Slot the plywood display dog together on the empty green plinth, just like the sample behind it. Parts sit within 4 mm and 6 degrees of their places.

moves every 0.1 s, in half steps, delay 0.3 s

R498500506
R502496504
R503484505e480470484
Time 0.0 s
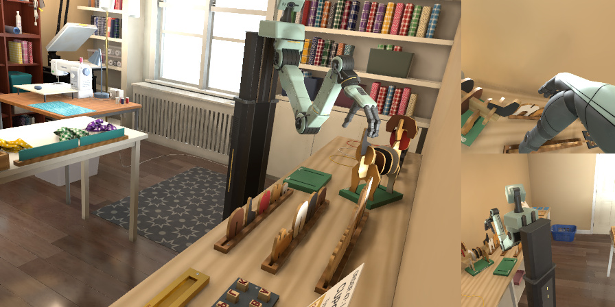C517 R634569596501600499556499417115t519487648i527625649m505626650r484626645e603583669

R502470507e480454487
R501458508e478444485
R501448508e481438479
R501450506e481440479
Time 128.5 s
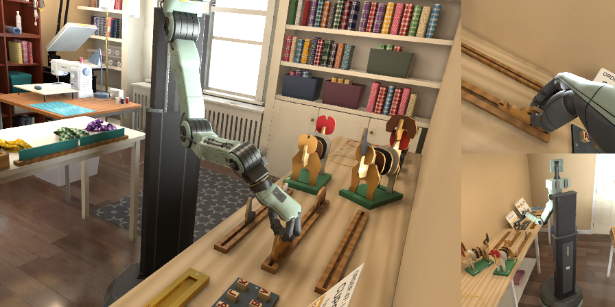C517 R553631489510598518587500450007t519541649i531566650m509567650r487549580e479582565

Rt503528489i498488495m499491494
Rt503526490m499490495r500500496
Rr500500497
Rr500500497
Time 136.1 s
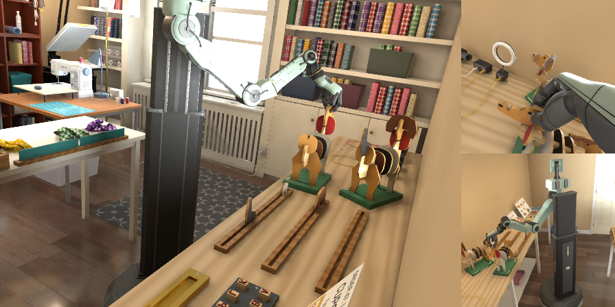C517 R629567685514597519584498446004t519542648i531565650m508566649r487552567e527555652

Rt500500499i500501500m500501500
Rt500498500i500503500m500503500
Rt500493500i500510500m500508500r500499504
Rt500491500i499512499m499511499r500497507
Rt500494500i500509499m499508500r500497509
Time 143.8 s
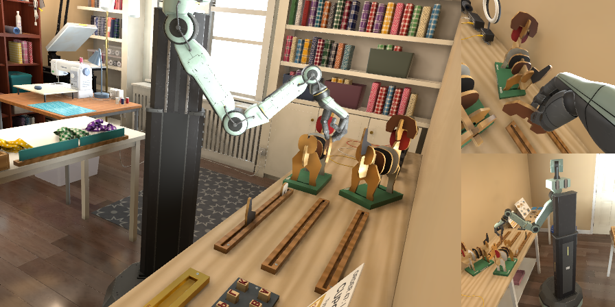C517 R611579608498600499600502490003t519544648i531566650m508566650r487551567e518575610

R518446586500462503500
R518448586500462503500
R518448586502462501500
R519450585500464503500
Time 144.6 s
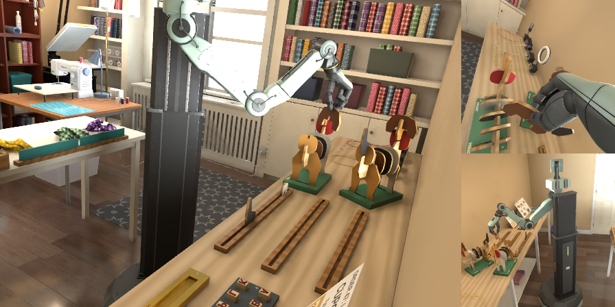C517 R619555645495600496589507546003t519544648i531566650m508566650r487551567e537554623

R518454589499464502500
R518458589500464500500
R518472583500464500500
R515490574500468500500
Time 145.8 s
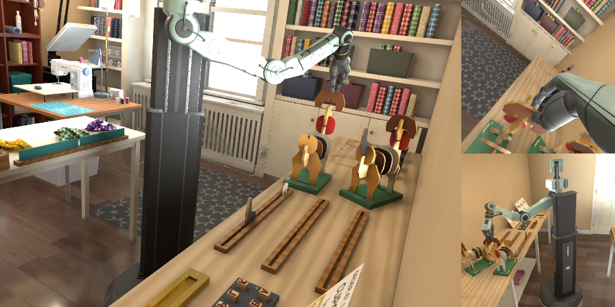C517 R627545683496600491550510586003t519544648i531566650m508566650r487551567e547528639

R500504500503498497500
R499508502505496494500
R497518500504496495500
R497526497
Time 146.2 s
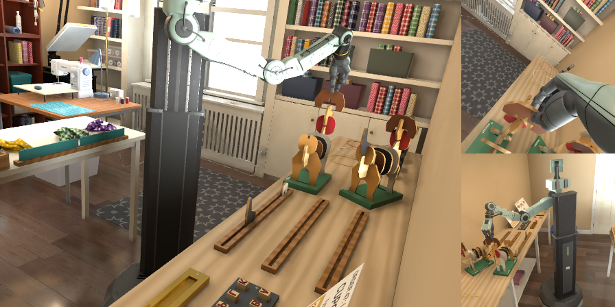C517 R627545683496600491550510586003t519544648i531566650m508566650r487551567e547529639

R498528496
R500522497
R498514499
hold
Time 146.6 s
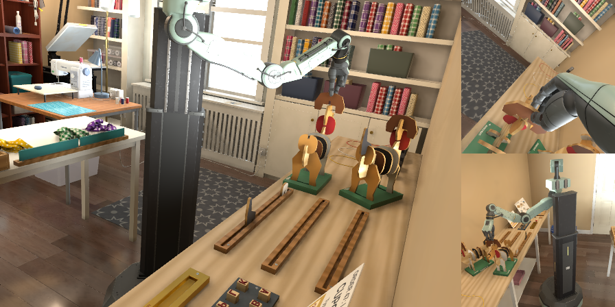C517 R627549683499600493549506587003t519544648i531566650m508566650r487551567e545533638

hold
hold
hold
hold
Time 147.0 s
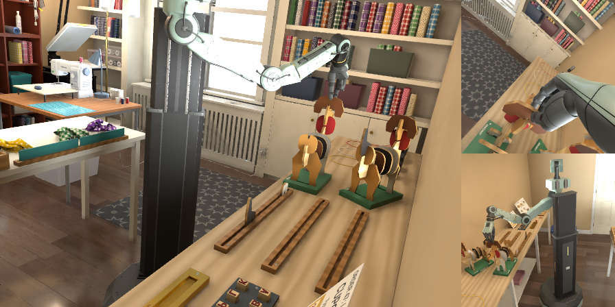C517 R627552683499600493549506587003t519544648i531566650m508566650r487551567e545535638

R501502498
R500510497
R497518497
R497526497
R500528497
R498518499
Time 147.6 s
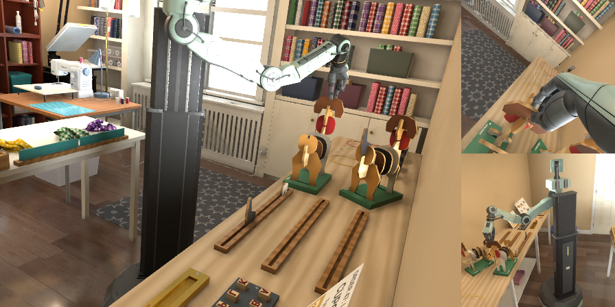C517 R627554683499600493549506587003t519544648i531566650m508566650r487551567e545536638

R498506499
hold
hold
R498498499t501517494i498492497m500491495
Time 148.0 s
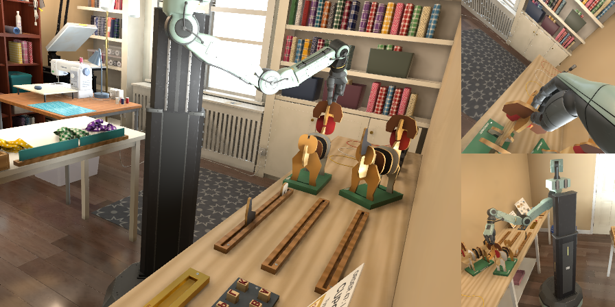C517 R627558683499600493549506587003t519544648i531566650m508566650r487551567e543538637

R498496499t500506498i499497499m500497498
R498496499t500499500i500501500m500501500
R498496499
R498496499i500501500m500501500
Rt500500499i500501500
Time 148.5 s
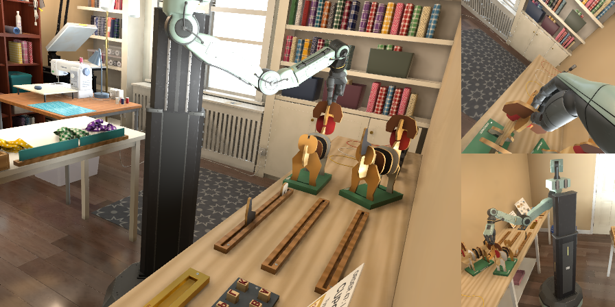C517 R627558682499600493549506587004t519543648i531567650m508567650r487551567e543538637

Rt500498500i500503500m500503500
R500496500t500493500i500508500m499509500r500499504
R500480500t500492500i500509500m500510500r500497507
R499462502t500494500m500507500r500498509
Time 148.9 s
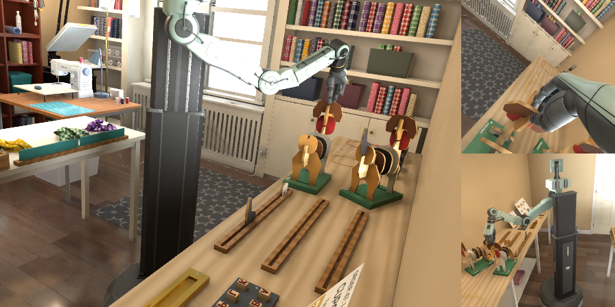C517 R626557682499600493549506587008t519541648i531569650m508568650r487551567e544538637

R500454503t500498500i500503500r500499507
R500458503r500500505
R500474500r500500503
Rr500500502
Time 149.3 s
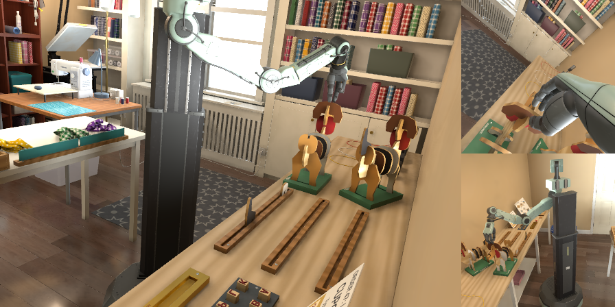C517 R627552682499600493549506587024t519534648i531577650m508578650r487549575e545534638

hold
hold
Rt501499501i500502501m500499500
Rt500489502i498514503m499490493
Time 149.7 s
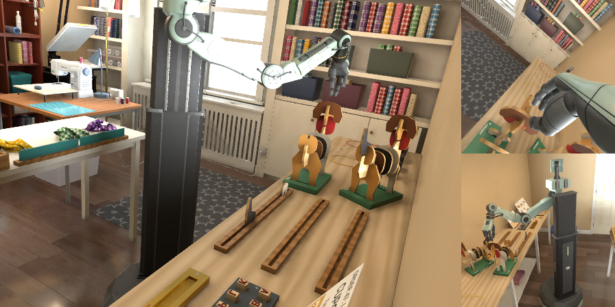C517 R627548682499600493549506587024t519534648i531578650m508578650r487549579e546532638

Rt500473503i497531503m499478473
Rt500460500i494539499m500476454
Rt501466498i491532496m502486451
Rt501477496i493519495m501499469
Rt500490497i495508497m500500485
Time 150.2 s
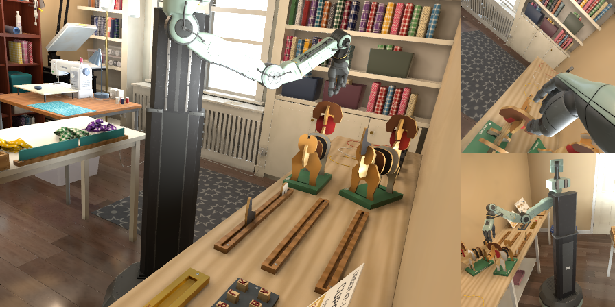C517 R627548683499600493549506587052t519510652i528606653m507556623r487549579e546532638

hold
hold
Rm500500499
hold
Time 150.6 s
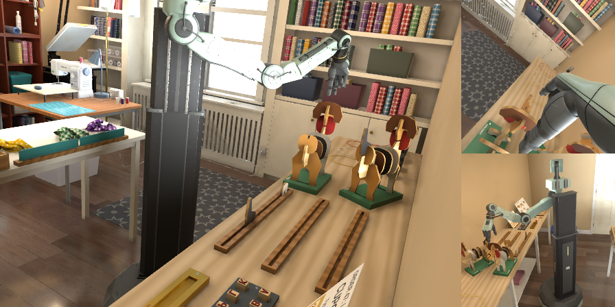C517 R627548683499600493549506587080t520488648i520621650m508553591r487549579e546532638

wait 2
R496480492500504500500t500507501i499498500
R492466478500510500500t500511501i499495500
R486484453498520499500t500513501i500492500
R481516431497530497500t500512501i500494499
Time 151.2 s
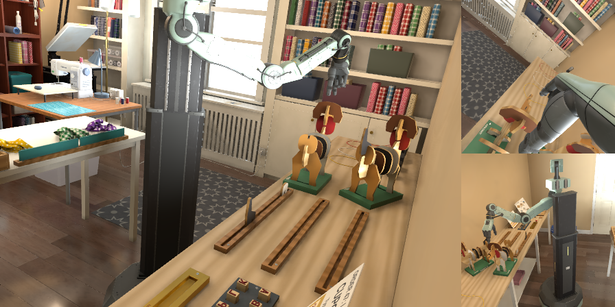C517 R627546682499600493550506586079t520488648i520620650m508553590r487549579e546532638

R477532420498534496500t500511500
R478536418498534496500t500511500i500495499
R477538420497534497500t500511500i500493500
R477538420497536497500t500511500i500491500
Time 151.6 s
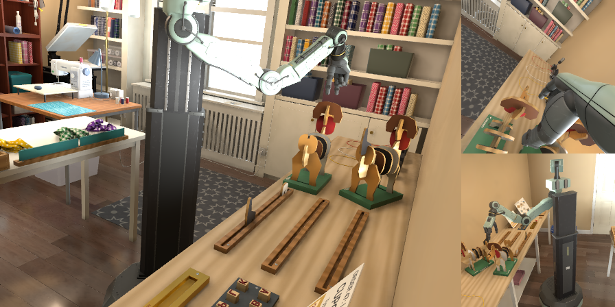C517 R623547669500600493566506575058t520504649i520610650m508553590r487549579e542543632

R476538422497536497500t500510500i500490500
R473538425496534499500t500510500i500489500
R469542427494534498500t500509500i500489500
R466544431494536498500t500509500i500489500
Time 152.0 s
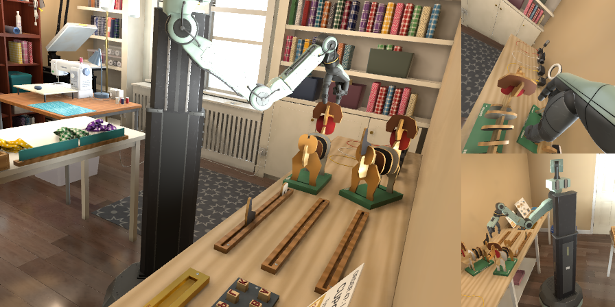C517 R618555651501600492584504554040t520517649i520600650m508553590r487549579e535556626

R462544436496536499500t500509500i500489500
R459546439496536499500t500508500i501489500
R455548444494536498500t500504499i500493499m500500499
R452550448494534498500t500499500i500498500m500499500
